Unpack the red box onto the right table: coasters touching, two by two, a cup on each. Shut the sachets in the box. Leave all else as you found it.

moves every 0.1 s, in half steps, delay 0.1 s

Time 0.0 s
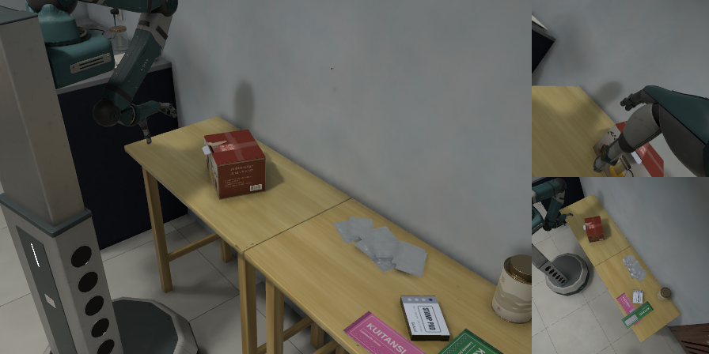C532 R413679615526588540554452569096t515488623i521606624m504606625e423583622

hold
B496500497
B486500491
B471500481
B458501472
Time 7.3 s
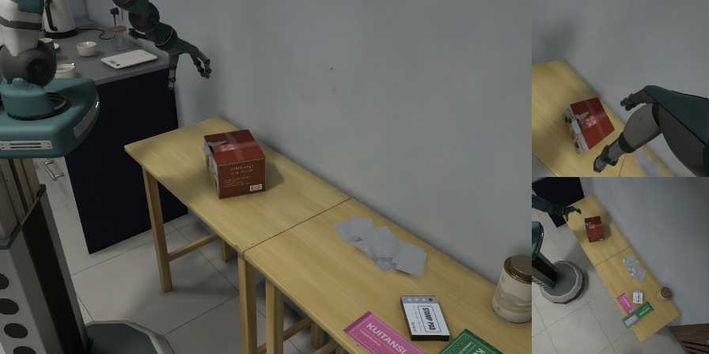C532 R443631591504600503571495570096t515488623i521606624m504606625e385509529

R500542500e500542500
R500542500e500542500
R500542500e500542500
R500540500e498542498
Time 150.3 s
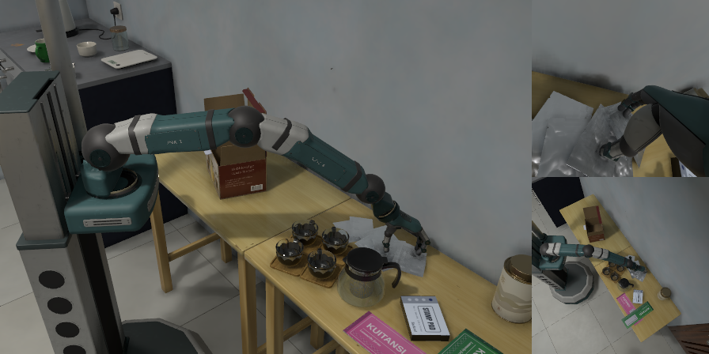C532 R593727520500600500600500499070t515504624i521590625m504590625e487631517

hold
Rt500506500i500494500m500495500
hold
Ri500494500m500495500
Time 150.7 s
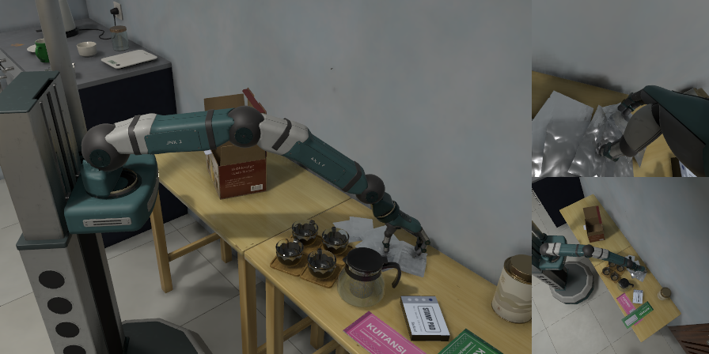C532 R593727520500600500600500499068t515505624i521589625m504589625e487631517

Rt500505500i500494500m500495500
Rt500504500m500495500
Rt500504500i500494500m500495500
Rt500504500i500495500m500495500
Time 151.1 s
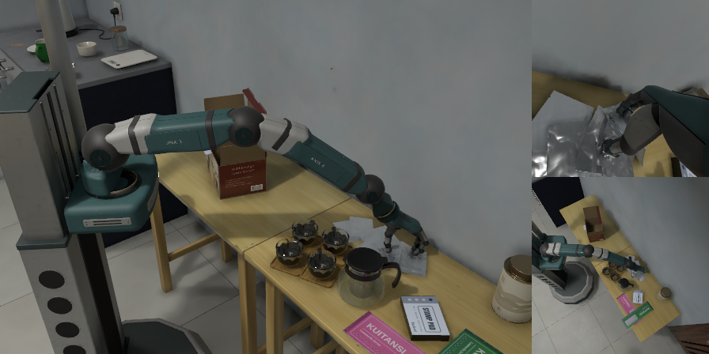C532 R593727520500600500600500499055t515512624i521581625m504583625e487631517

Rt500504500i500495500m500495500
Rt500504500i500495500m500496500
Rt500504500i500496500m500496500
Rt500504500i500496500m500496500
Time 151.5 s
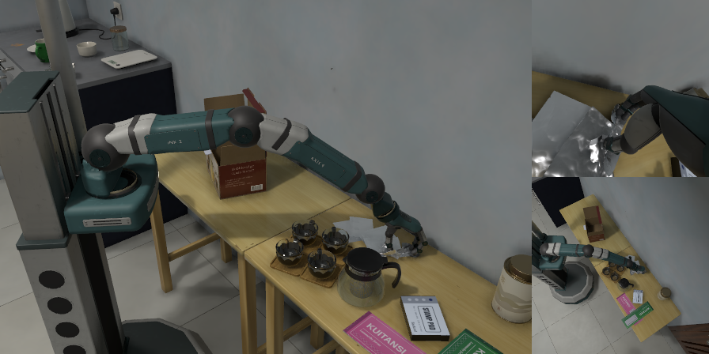C532 R593727520500600500600500499044t515516624i521575625m504576625e487631517

Rt500504500i500496500m500496500
Rt500504500i500496500m500496501
Rt500504500i500496500m500496500
Rt500504500i500496500m500496500
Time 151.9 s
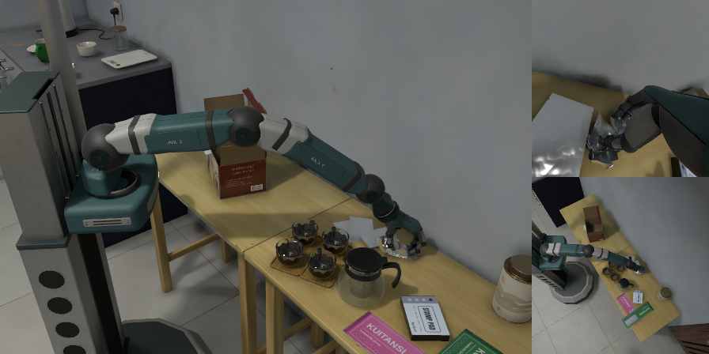C532 R593727520500600500600500499035t515520624i521570625m504571625e487631517

Rt500504500i500496500m500495500
Rt500504500i500496500
Rt500504500i500496500m500496500
Rt500504500i500496500m500496500
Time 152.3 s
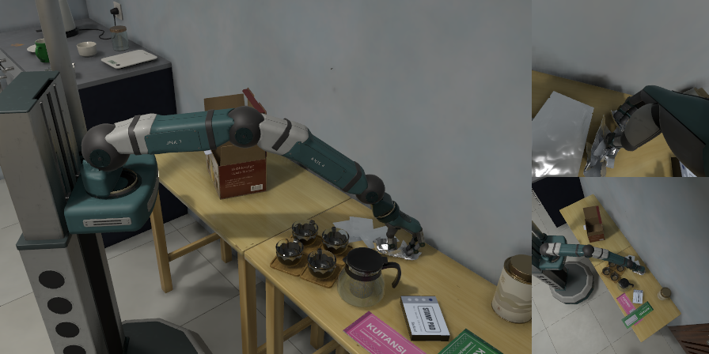C532 R593727520500600500600500499026t515525624i521566625m504566625e487632517

Rt500505500i500496500m500496500
Rt501504500i500495500m500496500
Rt500504500i500495500m500496500
Rt500504500i500495500m500496501
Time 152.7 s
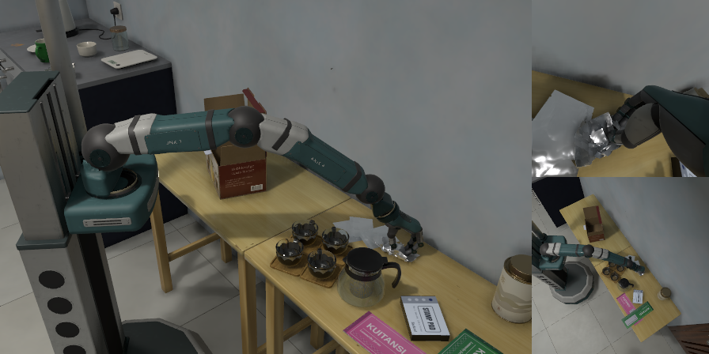C532 R593727520500600500600500499016t515530624i521561625m504561625e487632517

Rt500504500i500495500m500496501
Rt500505500i500495500m500495500
Rt500505500i500494500m500495500
Rt500505500i500494500m500495500
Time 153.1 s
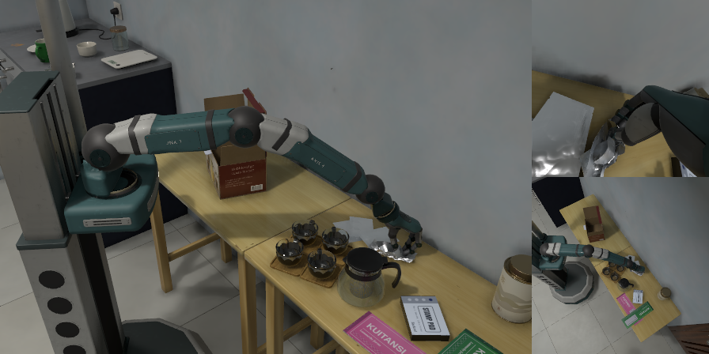C532 R593727520500600500600500499006t515534624i521555626m504555625e487632517

Rt500505500i500494499m500495500
Rt500506500i500494498m500495500
Rt500504499i499497499m500499500
Rt501511497i499493498m500497499
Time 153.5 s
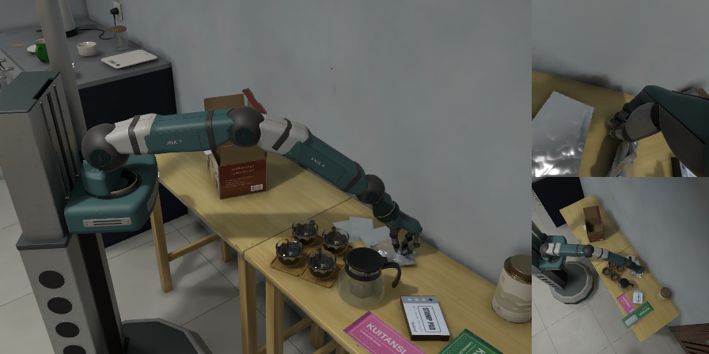C532 R593727520500600500600500499000t515535626i522550626m504550626e487632517

Rt501516495i498489496m501496498
Rt502519494i498487495m501495498
Rm501495497
R500502500
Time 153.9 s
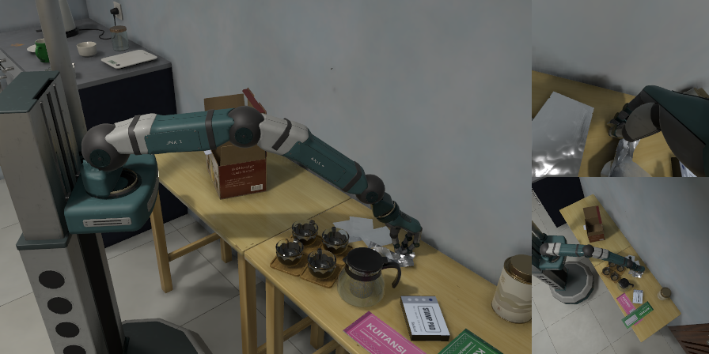C532 R593727520500600500600500499000t515535626i521550626m504550626e487631517

hold
hold
hold
R500484500
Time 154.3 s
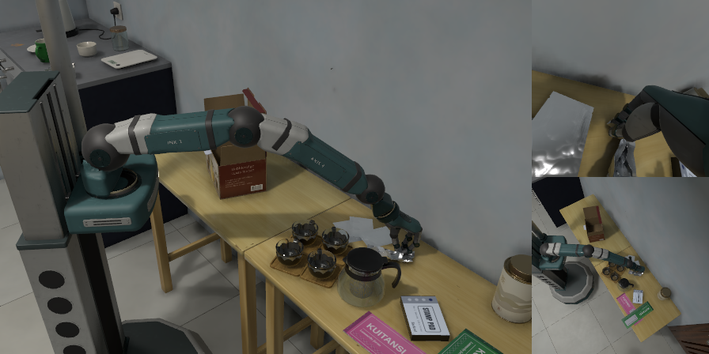C532 R593727520500600500600500499000t515535626i520550626m505550625e487631517

R500466500
R500442500
R500426500
R498414500
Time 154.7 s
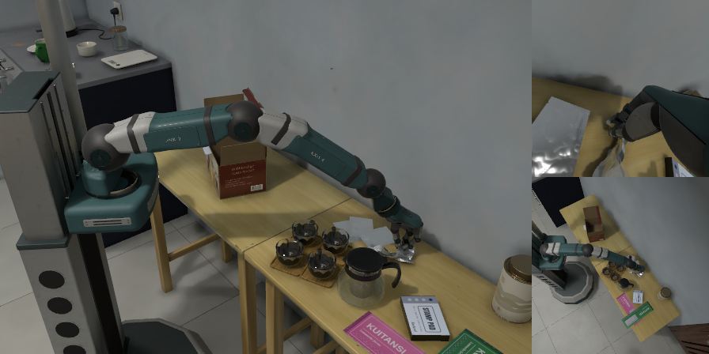C532 R593721520500600500600500499000t515536626i520550626m505550625e486627517

R492410501
R482408500
R472408499
R460408498
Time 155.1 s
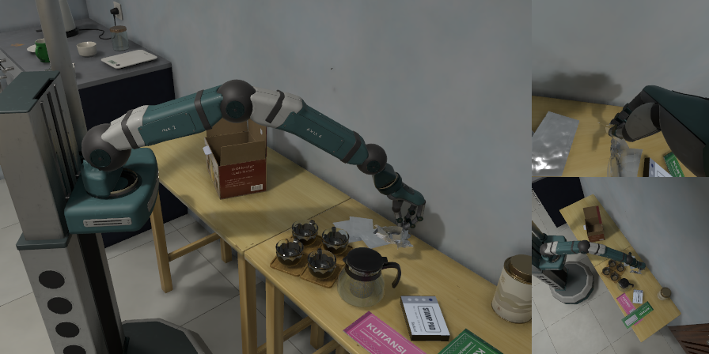C532 R591702520500600500600500499000t514536626i520550626m505549625e482613517

R452408499
R446410499
R450416499
R468446499
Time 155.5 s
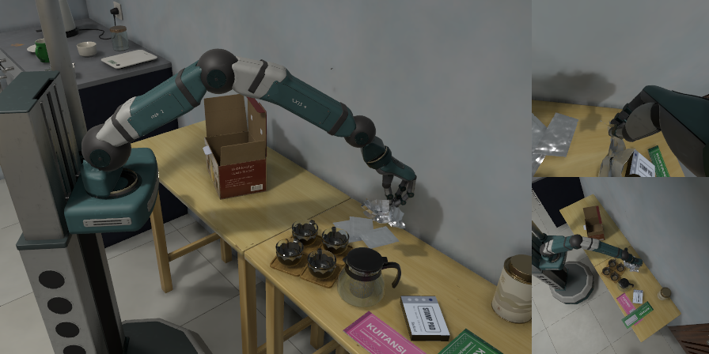C532 R582683520501600500600499499000t514536626i520550625m505549625e472595517

R488480501
hold
hold
hold
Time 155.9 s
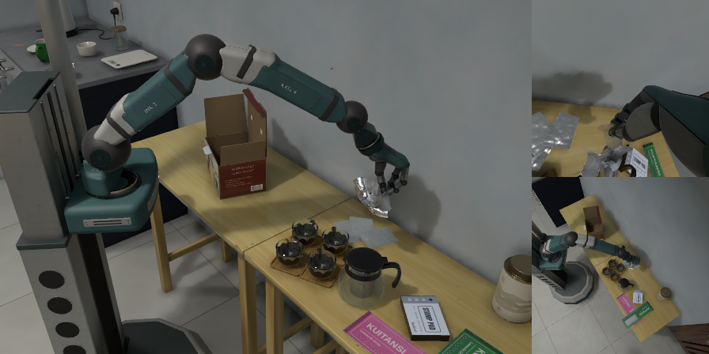C532 R578677520500600500600500499000t514536626i520550625m505549625e467589517

hold
hold
hold
hold
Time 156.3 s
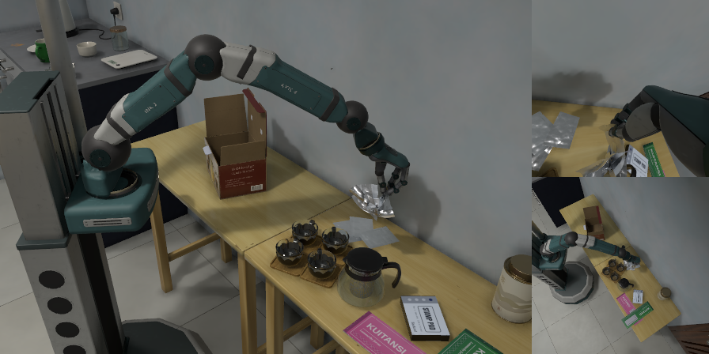C532 R578677520500600500600500499000t514536626i520550625m505549625e468589517

hold
hold
hold
hold
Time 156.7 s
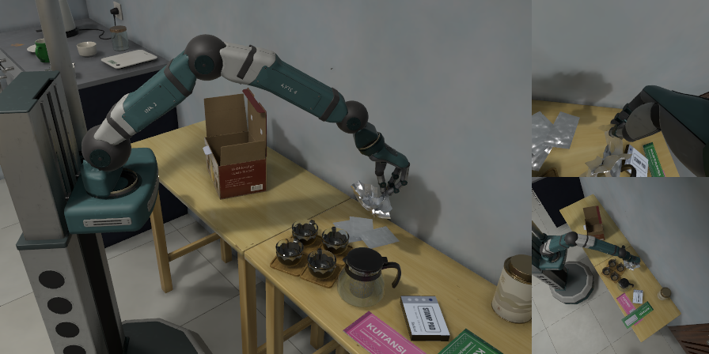C532 R578677520500600500600500499000t514536626i520550625m505549625e468589517

hold
hold
hold
hold
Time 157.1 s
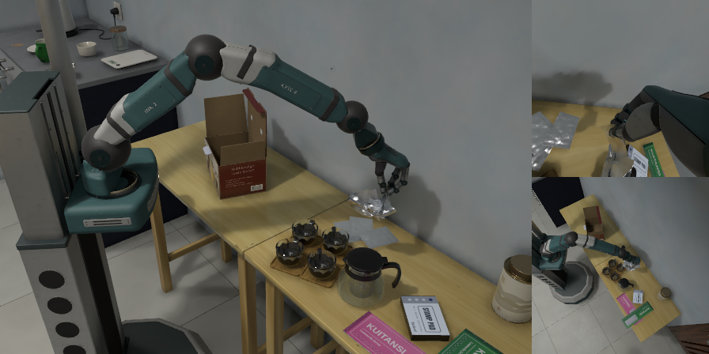C532 R578677520500600500600500499000t514536626i520550625m505549625e468589517

hold
hold
hold
hold
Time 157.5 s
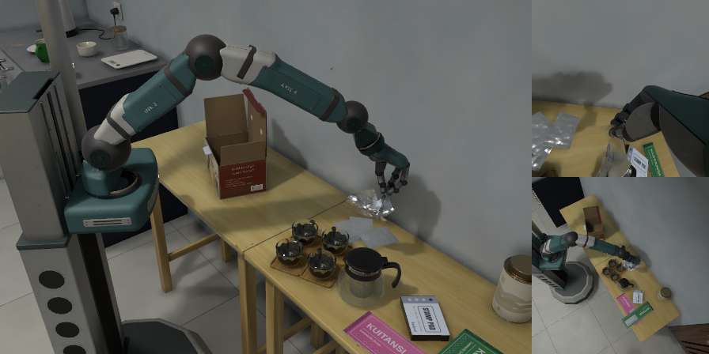C532 R578677520500600500600500499000t513536626i520550625m505549625e468589517

hold
hold
hold
hold
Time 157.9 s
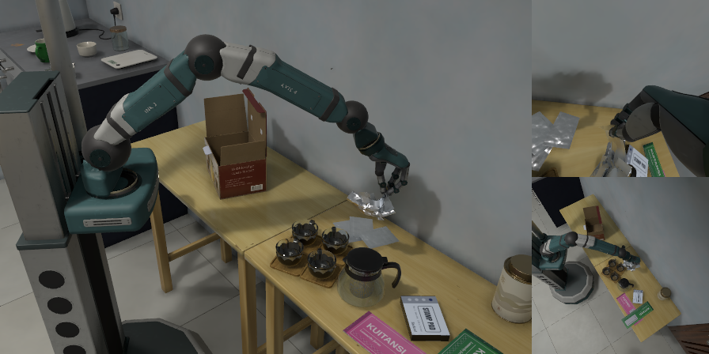C532 R578677520500600500600500499000t513536626i520550625m505549625e468589517

hold
hold
hold
hold
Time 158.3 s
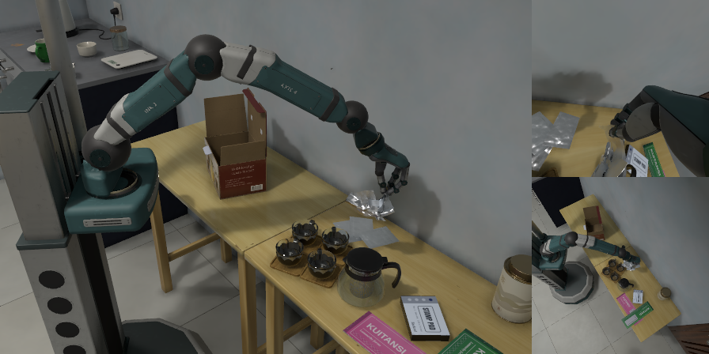C532 R578677520500600500600500499000t513536626i520550625m505549625e468589517

hold
hold
hold
hold
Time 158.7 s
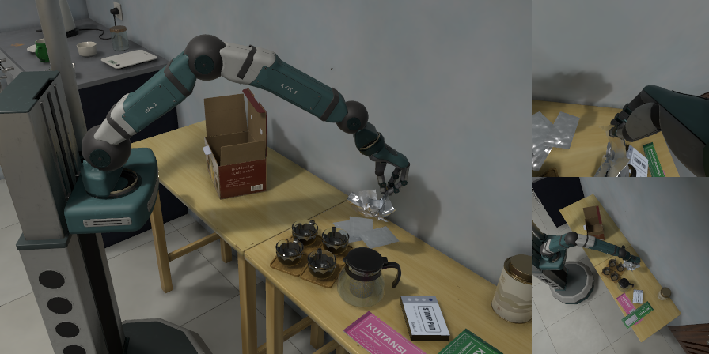C532 R578677520500600500600500499000t513536626i520549625m505549625e468589517

hold
hold
hold
hold
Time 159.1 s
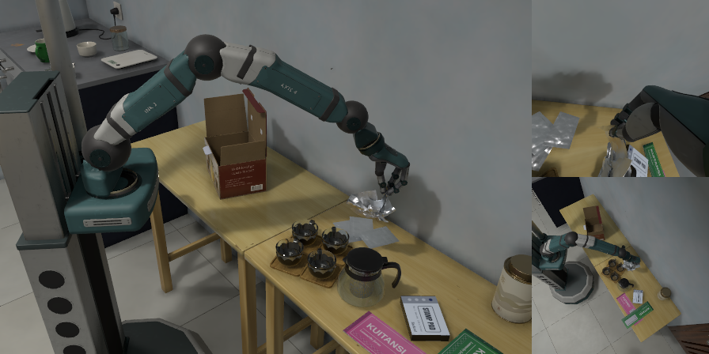C532 R578677520500600500600500499000t513535626i520549625m505549625e468589517

hold
R462486518500496500500
R424472539500492502500
R403462548500492502500
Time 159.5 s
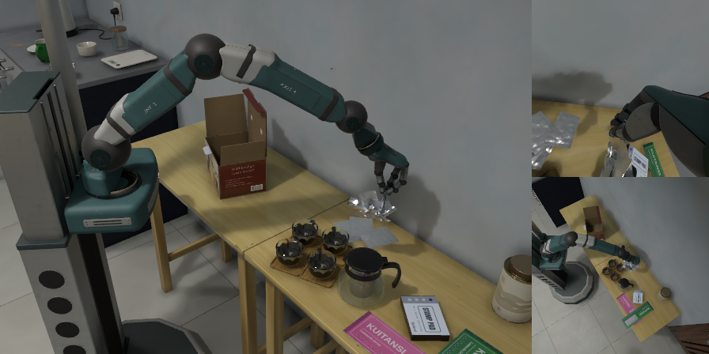C532 R576676521500600500600500500000t513535626i520549625m505549625e466587517

R402464550500490502500
R405468549500490502500
R404466551500490504500
R404466551500490504500
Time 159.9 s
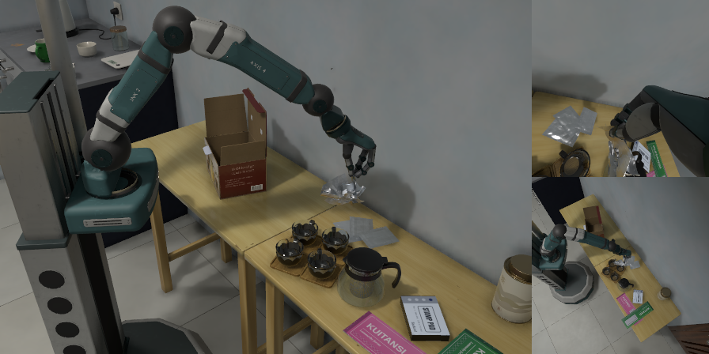C532 R556669531500600500600500507000t513535626i520549625m505549625e450574520

R404466551500488504500
R404466553500486504500
R404466553500486504500
R404466553500486504500
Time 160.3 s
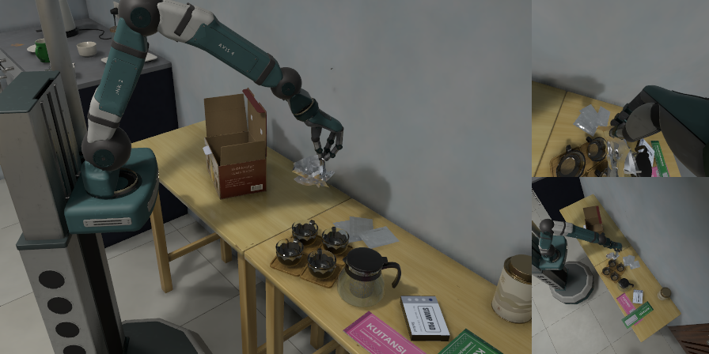C532 R536661541499600499599502516000t513535626i520549625m505549625e432565522

R404466553500486502500
R402466552500484502500
R402466554500482504500
R406466557500480504500
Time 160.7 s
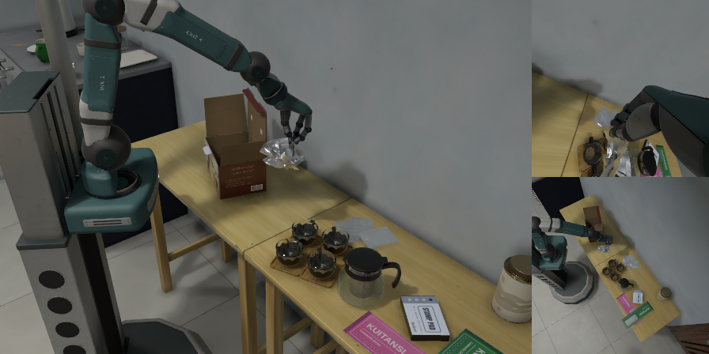C532 R516655551498600499596502526000t513535626i520549625m505549625e414561520

R408468559500478504500
R409470567500476504500
R414474578500472504500
R421478588500470504500
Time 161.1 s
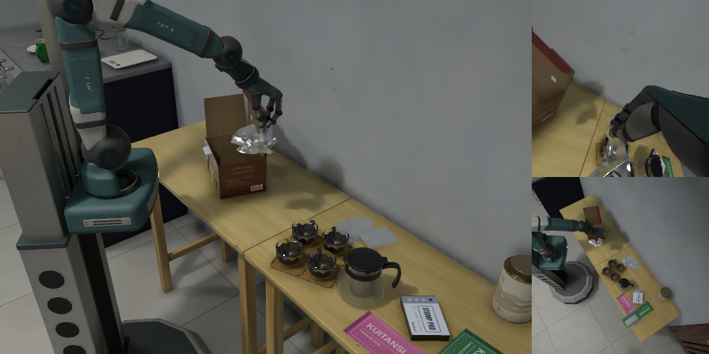C532 R497648562497600498591504541000t513535626i520549625m505549625e399560515

R430484597500468504500
R439490606500468502500
R446494613500468502500
R452496620500470502500
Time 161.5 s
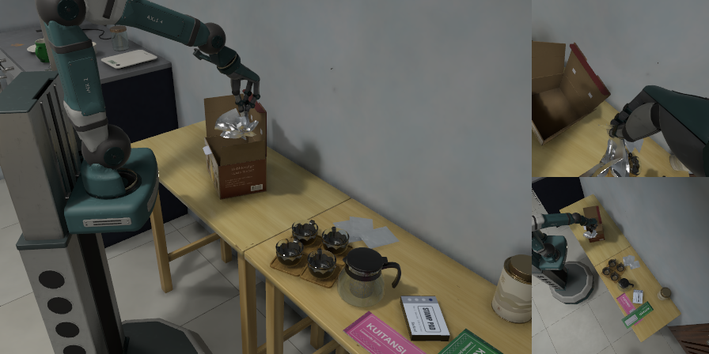C532 R483645580496600496580505560000t513535626i520549625m505549625e397560513

R456498620500472502500
R456500620500472502500
R456500620500474502500
R456500620500476502500
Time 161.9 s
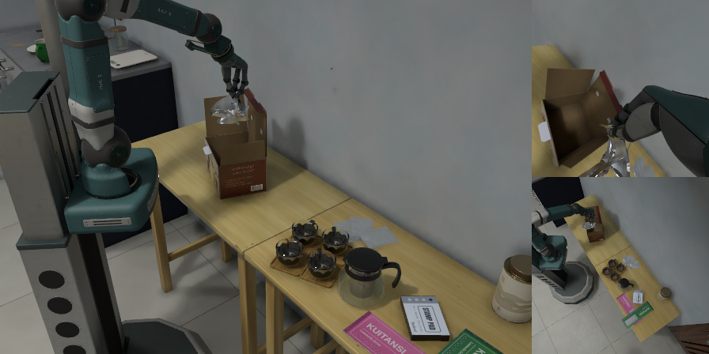C532 R474644603496600494566507575000t513535626i520549625m505549625e405560519

R458500612500478502500
R470500573
R485500531502494500500
hold
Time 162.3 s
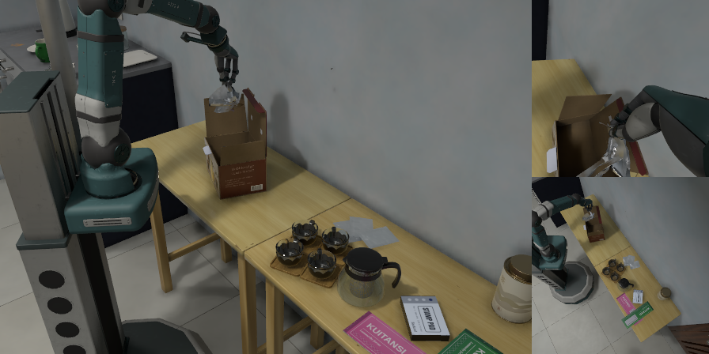C532 R467644623496600492554509584000t513535626i520549625m505549625e411561530

hold
hold
hold
R500500500
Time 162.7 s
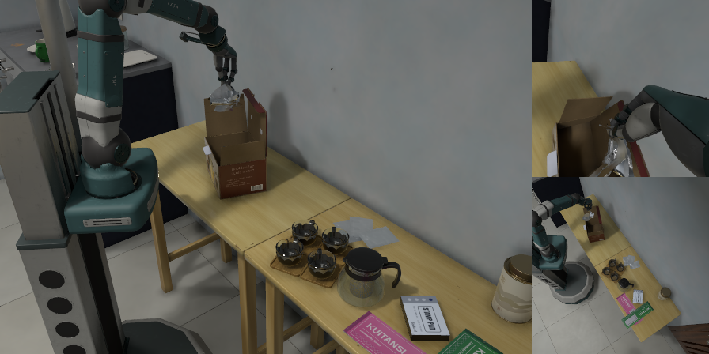C532 R467644624496600493553508584000t513535626i520549625m505549625e411561530

R500500502
hold
hold
hold
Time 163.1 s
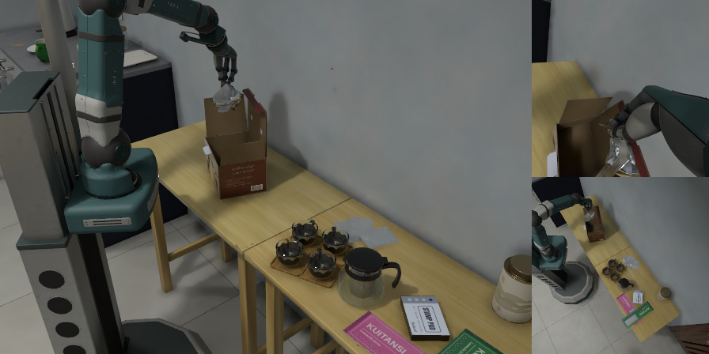C532 R467644624496600493553508584000t513535626i520549625m505549625e412561531

hold
hold
hold
R502538500498500502500
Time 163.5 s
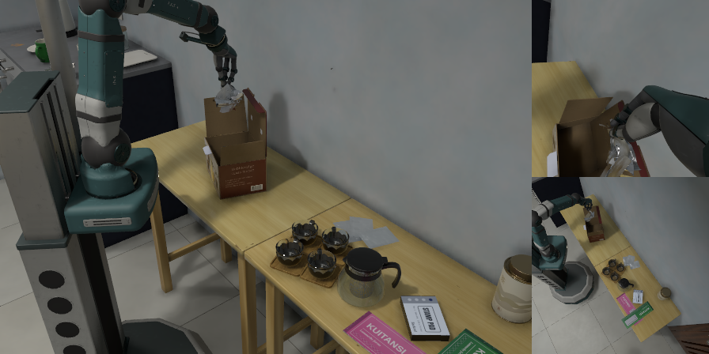C532 R466644624496600493553508584000t512535626i520549625m505549625e412561531

R504576500494502503500
R508596503491502505500
R508594503493500505500
R506592503494500503500
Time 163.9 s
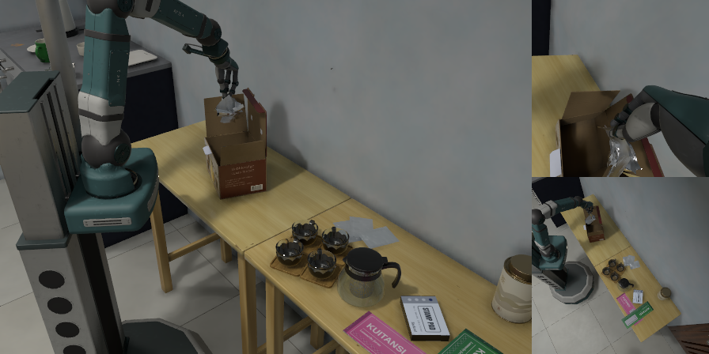C532 R467657625493599490554512583000t512535626i520548625m505549625e415563536

R506590503494502503500
R508586503496502504500
R510580501496502504500
R508574501496500502500
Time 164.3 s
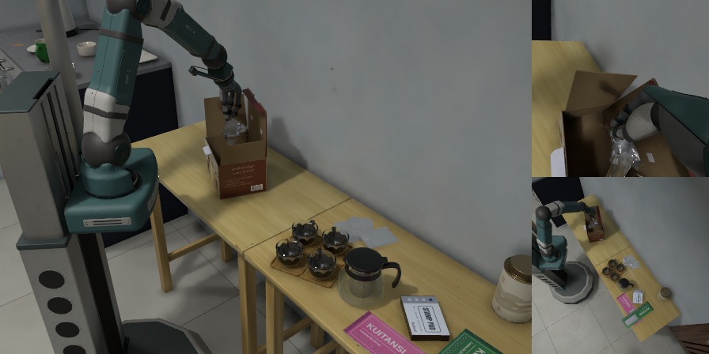C532 R468676625490598486554517582000t512535626i520548625m505549625e422567547

R506570501
R502566500500500500500
R502562500
R500560500500500500500
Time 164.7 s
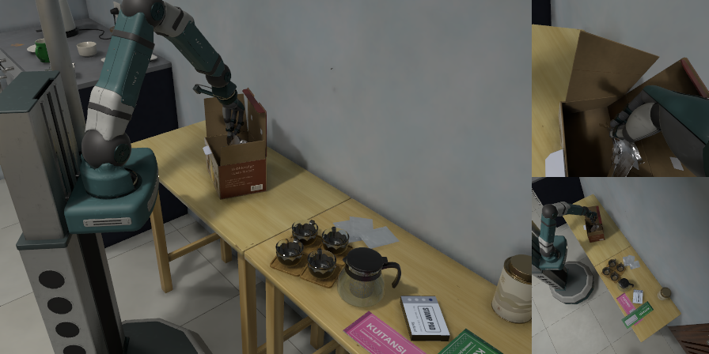C532 R470691625489598483554520582000t512535626i520548625m505549625e428573555

R500560500
R500560500
R500556498
R500536498
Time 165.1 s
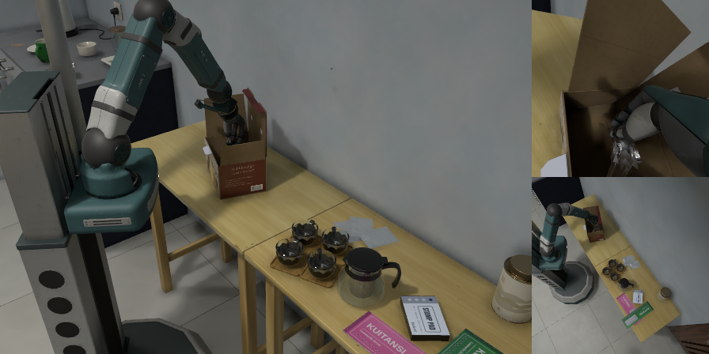C532 R470704625489598483554520582000t512535626i520548625m505549625e432579562

hold
hold
hold
hold
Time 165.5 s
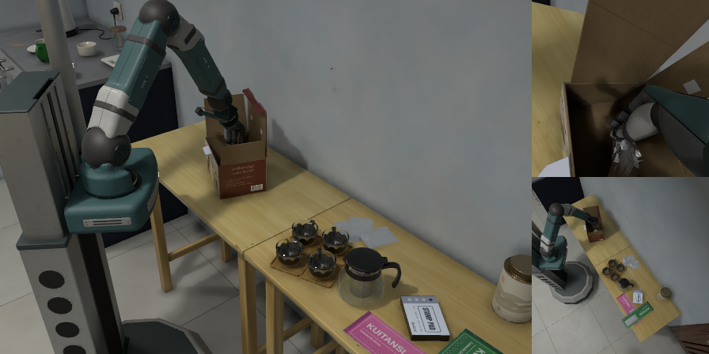C532 R470709625489598483554520582000t511535626i520548625m505549625e434581564

hold
hold
hold
hold
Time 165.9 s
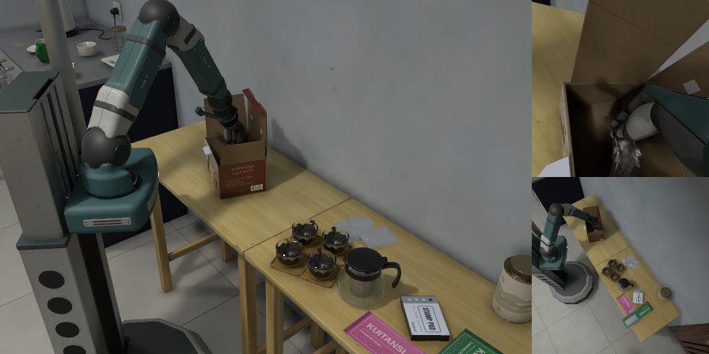C532 R470708625489598483554520582000t511535626i520547625m505549625e434581564

hold
hold
hold
hold
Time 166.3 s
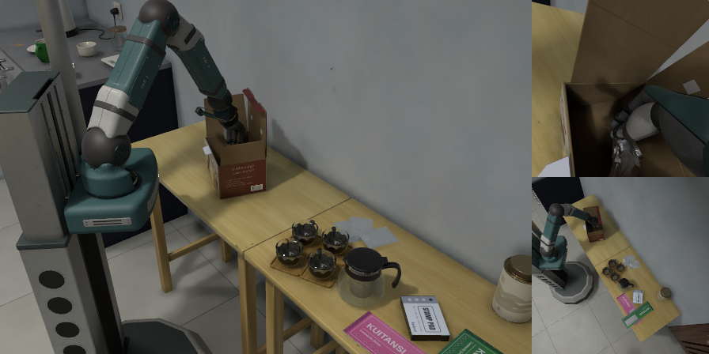C532 R470708625489598483554520582000t511535626i520547625m505549625e434581564

Rt505516495i500494498m499498499
Rt504499499i502512503m499513502
Rt504477500i501535503m499529502
Rt504469499i500537501m500538500
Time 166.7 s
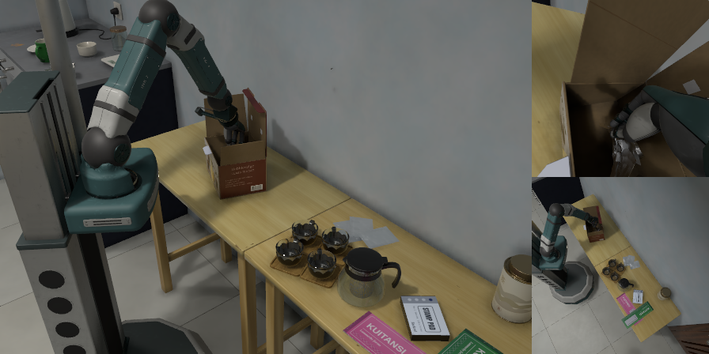C532 R470708625489598483554520582000t511536625i521549625m504552626e434581564

Rt501472499i499530498m501527498
Ri500515497
Rm500504499
hold
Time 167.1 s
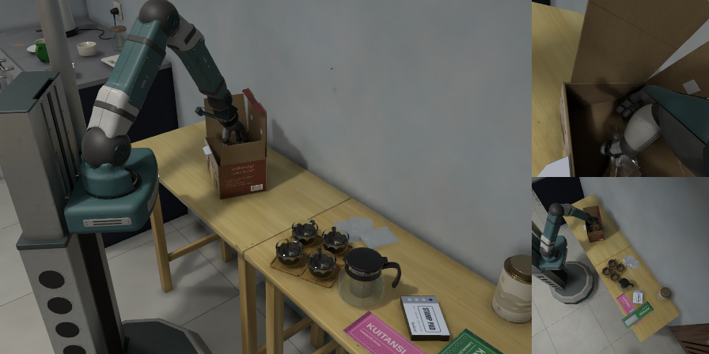C532 R470708625489598483554520582067t515505625i521587626m504588625e434581564

Ri500501500
hold
hold
hold
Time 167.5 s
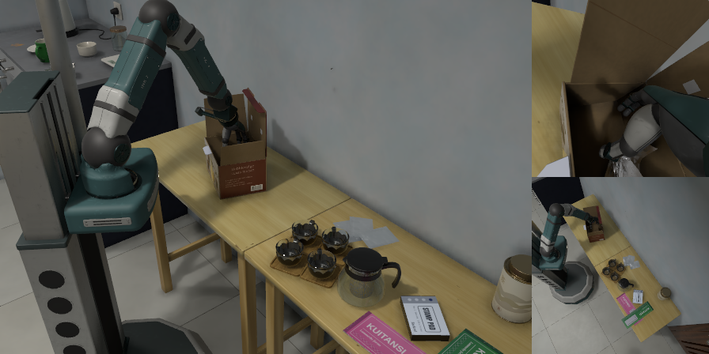C532 R470708625489598483554520582071t515503624i521590625m504589625e434581564

hold
R500468498
R500434498
R498414496
